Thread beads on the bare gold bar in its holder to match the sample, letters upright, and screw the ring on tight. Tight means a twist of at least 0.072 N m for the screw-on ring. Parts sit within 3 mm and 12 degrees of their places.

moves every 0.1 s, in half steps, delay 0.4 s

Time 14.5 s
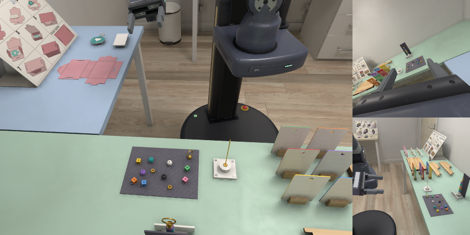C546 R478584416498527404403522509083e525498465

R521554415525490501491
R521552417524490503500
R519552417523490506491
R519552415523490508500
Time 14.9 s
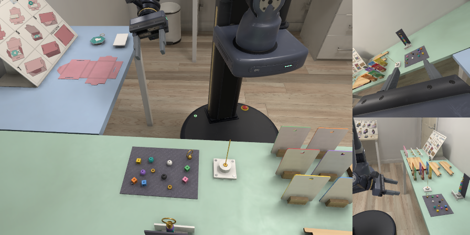C546 R482596398505544411403523506066e523499453

R519552415522492510491
R519552417520494511500
R520552419520494511491
R520550419519494513500
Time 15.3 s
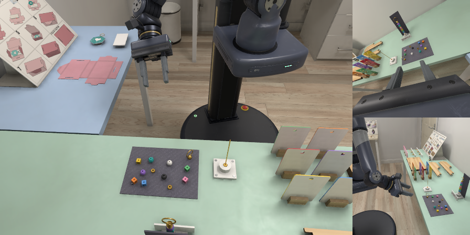C546 R485606381510558419402520503048e522501443

R519550417515494514493
R519550423513496515500
R516546435512498513500
R511536451509498510500
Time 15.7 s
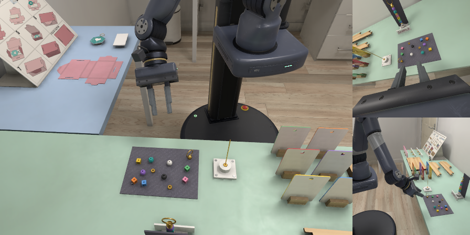C546 R490619361508572431401511499030e523506425

R507526469506500507500
R504516486504500505500
R501504496501500502503
hold
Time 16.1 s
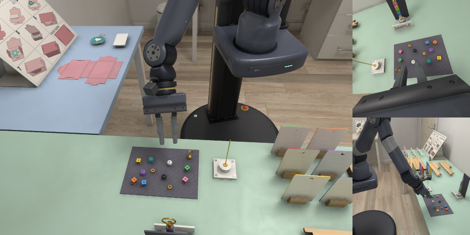C546 R493628347504578437400503497024e524511415

R501498502500500500495
hold
hold
hold
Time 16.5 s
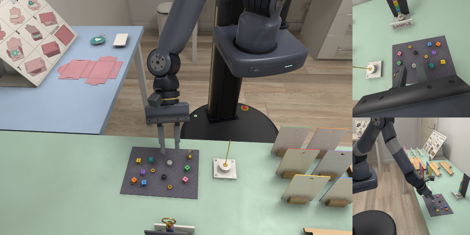C546 R493631344502579439400500497027e525513410

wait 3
R501498502
hold
hold
R502500499
R500508494498502501500
R497518488499502502500
R495530485
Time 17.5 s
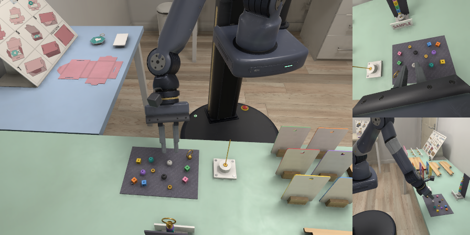C546 R493631344502579439400500497022e525513410

R497536484500502500500
R499532490
R499522496
R500510500
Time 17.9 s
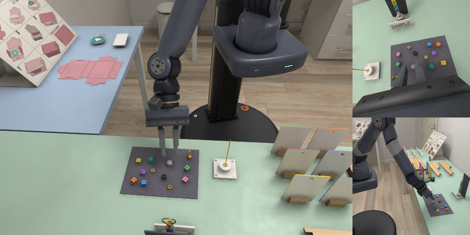C546 R492635342500579438400499498022e523516408

hold
hold
R501498502500500500489
hold
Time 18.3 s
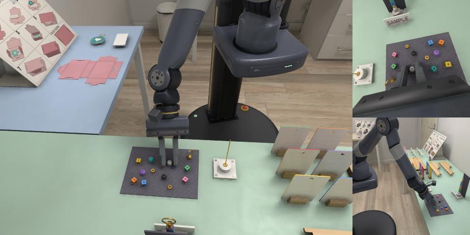C546 R492640340500579438400499499022e522521405

hold
hold
hold
R500500500501500502496
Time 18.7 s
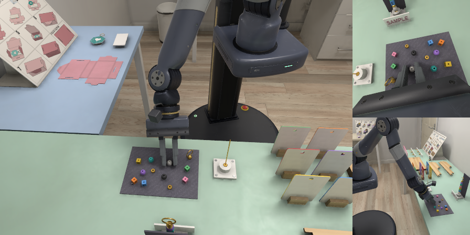C546 R492640340500579438400499499014e522521405

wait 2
R501488502
R502476501498500501500
R515456500498496501500
R531442499498494499500
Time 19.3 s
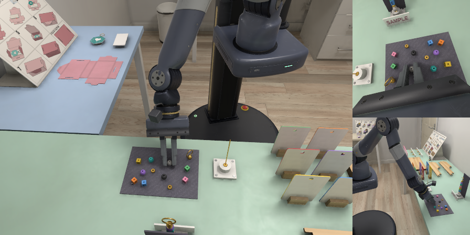C546 R492640340500579439400499499014e522520405

R548432499499490498500
R560430499499486498500
R568432499500486500500
R570434498500486500500
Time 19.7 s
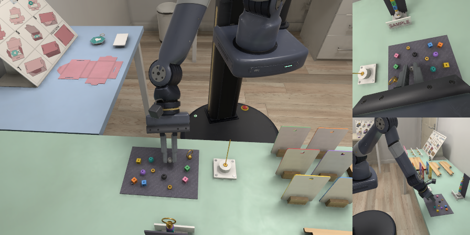C546 R493635340500578438400498498014e524517407

R570436498500484500500
R568442499500484500500
R566452499500484500500
R562462498500486500500
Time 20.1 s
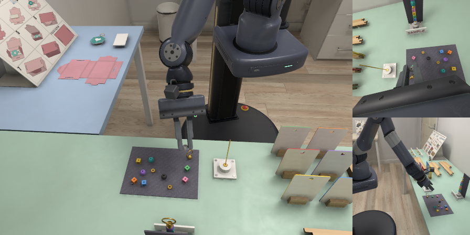C546 R507618340506578438401499488014e537503414

R546478499502490499500
R529490500502494499500
R515496500
R504498501500498500500
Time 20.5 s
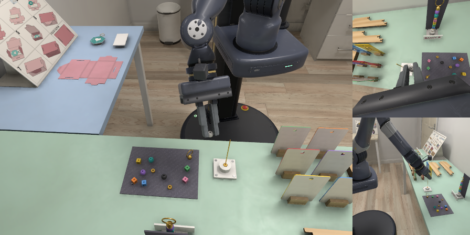C546 R522607339513578439403498477014e547496419

hold
hold
R503500495
R505500490
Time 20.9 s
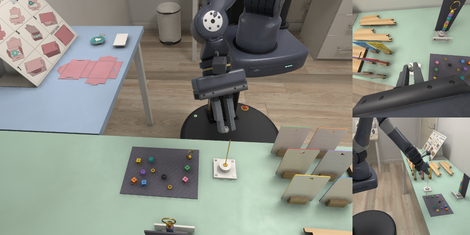C546 R528605339516579440404499473014e549495420

R508502485
R510502485
R509504489
R505506494
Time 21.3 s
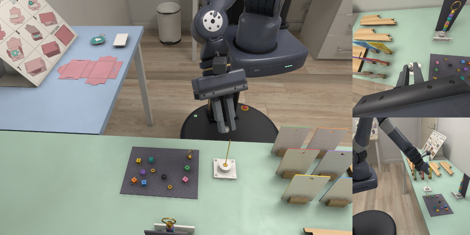C546 R528605339516579441404499473014e549495419

R503508497
R502508499
R500510500
R498512501
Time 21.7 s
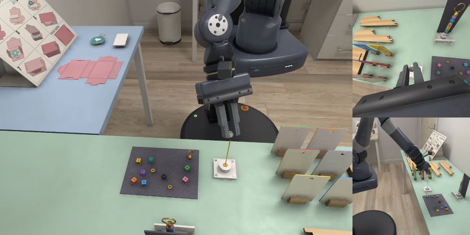C546 R530606336516579441404499473014e549496417

R499516502
R501522502
R501538502
R501552502
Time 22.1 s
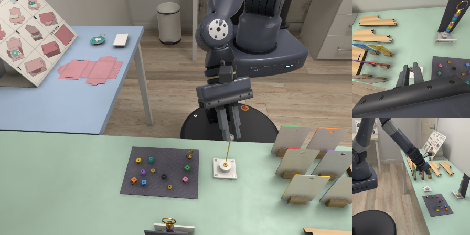C546 R530608335516579440404499473014e549498415

R500564500
R500566500
R502564501
R501560502
